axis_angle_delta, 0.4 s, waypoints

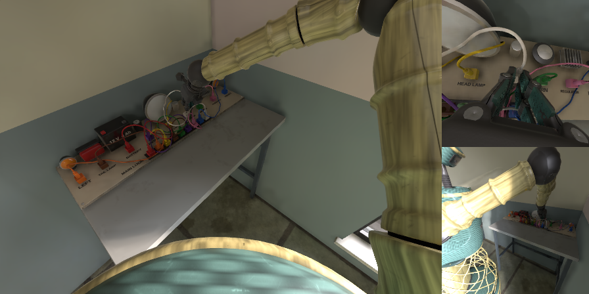R 824 175 93, 44 36 -82, 64 -76 0, 11. Base. Camera 129 2 567, 68 2 -73, 3 -100 0

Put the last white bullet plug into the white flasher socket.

position: 0.0 0.0 -3.3; rotation: 0.75 -0.66 -0.02 0.7; gripper: 0.0
